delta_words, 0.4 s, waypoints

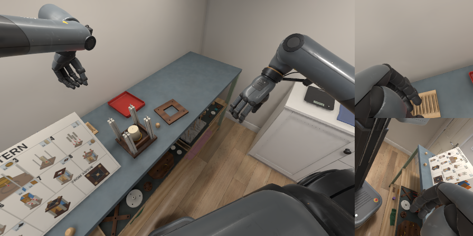R 263 398 362, 0 100 -1, -86 0 -50, 64, tips 17 6 124, 27 87 125, 6 87 125, -16 87 121. L -389 343 486, 19 98 -10, 95 -21 -24, 15, tips 17 -31 123, 25 -63 125, 6 -62 124, -14 -63 121. Base. Camera 641, 0 76 65, 100 0 0

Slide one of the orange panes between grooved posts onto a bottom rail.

R away 1 tipaway 0 open 1t500499500i500500500m500500500r500500500 L left 80 up 21 away 30 tipaway 2 cw 30 tipleft 2t500500500i500500500m500500500r500501499 B500500500
